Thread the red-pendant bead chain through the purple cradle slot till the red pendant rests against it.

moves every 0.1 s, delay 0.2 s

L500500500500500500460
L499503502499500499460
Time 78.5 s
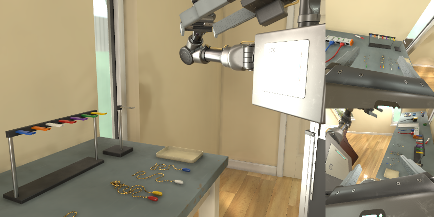C510 R534479512494545411400494503110e538493620 L515487371423539550555503583110e615500324

L498509504499500498460
L496520509498499496470
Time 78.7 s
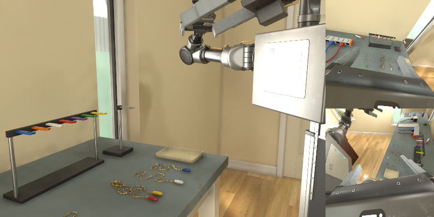C510 R534479512494545411400494503110e538493620 L515487371423539550555503583094e614500324

L493532515496499493500
L491541520495498491500
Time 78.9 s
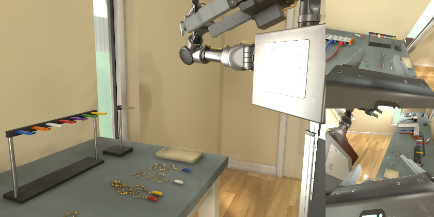C510 R534479512494545411400494503110e538493620 L514491373424542549555502584066e613500324

L490548523494498489500
L489551524494498488500
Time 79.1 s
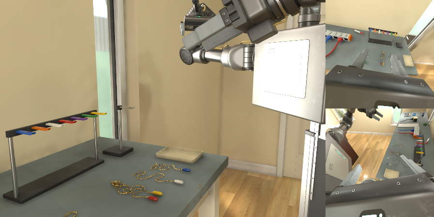C510 R534479512494545411400494503110e538493620 L513497375425547547554502584064e612501325

L489551524493498488500e470504508
L490552524493498488500e470502509
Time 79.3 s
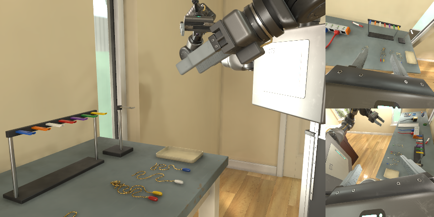C510 R534479512494545411400494503110e538493620 L511507380429554544553501585064e607503326

L491550523494497489500e470499510
L491548523494497489500e470497511
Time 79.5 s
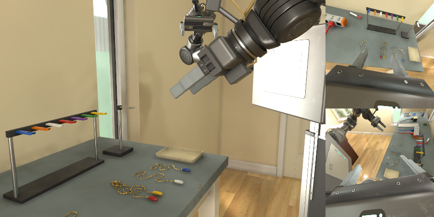C510 R533479512494545411400494503110e538493620 L508521387434564539552501585064e597504328

L492543521494498490500e471496512
L493534516496499492500e477498510
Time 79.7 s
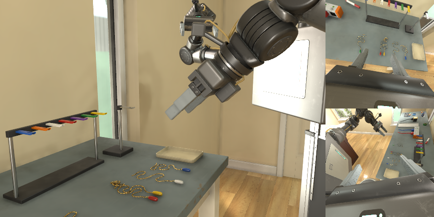C510 R534479512494545411400494503110e538493620 L506531392439571535550500587064e591504331

L496522510497499495500
L499512504498499497500
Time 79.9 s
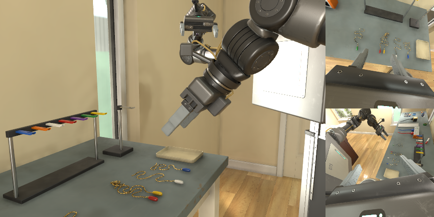C510 R533479512494545411400494503110e538493620 L504538395443575533550500587064e588503332

L500504502
hold
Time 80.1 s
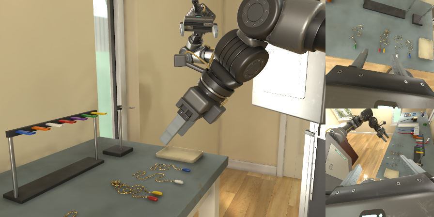C510 R533479513494545411400494503110e538493619 L504542397445578531549500587064e583503334

hold
L500500500500500500460
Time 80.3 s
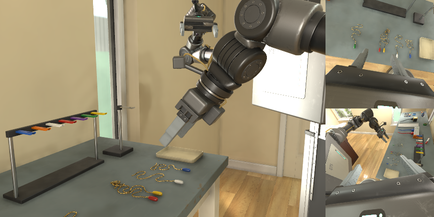C510 R534479512494545411400494503110e538493619 L504542397445578530549500587064e583503334

L499505501500500500460
L497513503500500500460
L494526506500500499460
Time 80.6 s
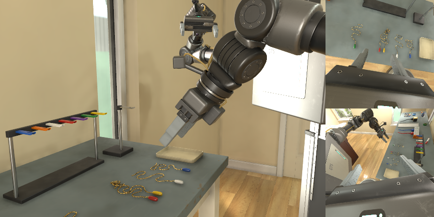C510 R533479513494545411400494503110e538493620 L504543397445578530549500587064e583504334

L491537509500500499470
L489547511500500499500
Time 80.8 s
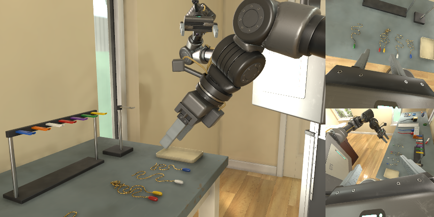C510 R534479513494545411400494503110e538493620 L503546398445578530549500587041e582507335

L489551511499501499500
L490549511
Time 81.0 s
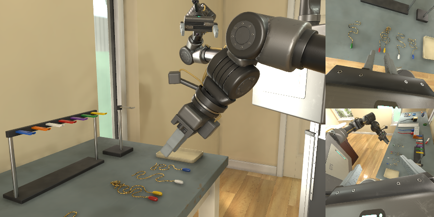C510 R534479513494545411400494503110e538493620 L501552399446578530549500587023e581509336

L491543510499500499500
L493532507
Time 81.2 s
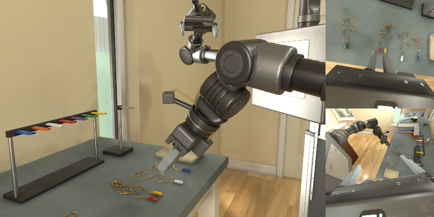C510 R533479512494545411400494503110e538493620 L498566402447579530550500587019e578519339

L496519504
L499508502
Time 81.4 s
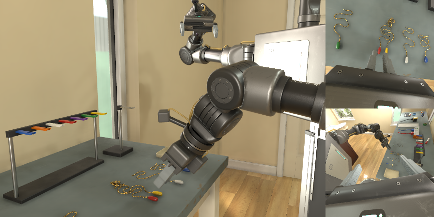C510 R533479512494545411400494503110e538493619 L497572404448580530550500587019e577521341

L500502500
L500500500
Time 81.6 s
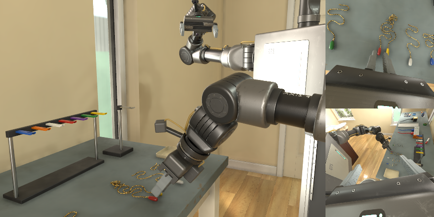C510 R533479513494545411400494503110e538493619 L496577405448580530550500587019e576524342

hold
L499500500
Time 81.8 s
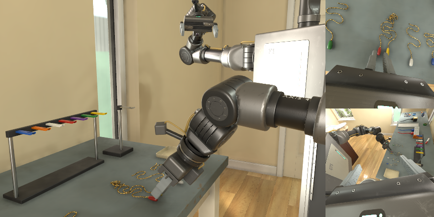C510 R534479512494545411400494503110e538493619 L496578405448580530549500587019e576524342

L497503501
L494507503500501500500
L493509504
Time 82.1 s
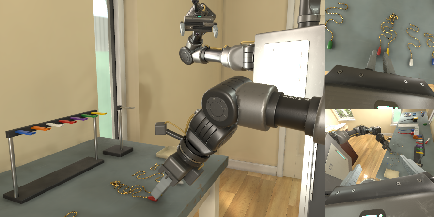C510 R533479513494545411400494503110e538493620 L495578405448580530549500587019e576525342

L493509504500501500500
L495506502
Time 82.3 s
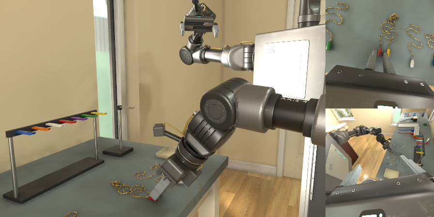C510 R534479512494545411400494503110e538493620 L494580406448580530550500587019e575526343

hold
L499501501
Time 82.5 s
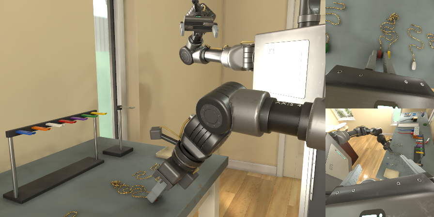C510 R533479513494545411400494503110e538493620 L493581406448580530551500586019e574526344

hold
L500500501500500500482
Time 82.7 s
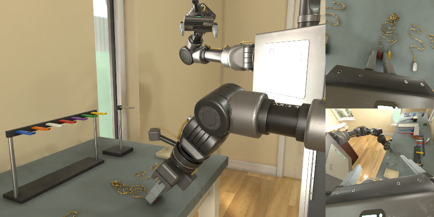C510 R534479512494545411400494503110e538493619 L492581406448580530551500586019e574527344

hold
hold
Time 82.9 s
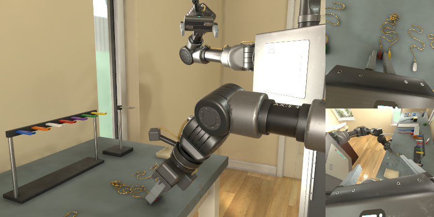C510 R534479512494545411400494503110e538493619 L492581406448580530550500586018e574527344

hold
hold
